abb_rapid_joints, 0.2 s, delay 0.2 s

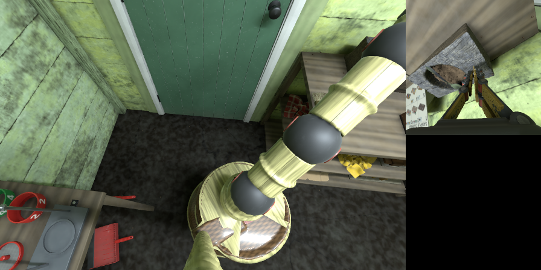R joints 72 38 8 49 2 57 -3, 305 -831 1000, 17 -43 -89, 94 34 1, 2. Torso joints 11. Base. Head -25 64. Camera 29 157 1482, 39 -18 -90, -42 -91 0
MoveAbsJ [72.2,38.0,7.8,49.1,1.9,57.5,-2.6], vmax, fine, tool0;
g_MoveTo 2.3;
Set_torso [11.4];
Set_base [0.0,0.0,0.0];
Set_head [-25.1,64.1];

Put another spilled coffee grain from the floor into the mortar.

MoveAbsJ [76.8,44.2,6.8,42.8,1.8,51.2,-2.3], vmax, fine, tool0;
g_MoveTo 6.1;
Set_base [0.2,-0.1,0.0];
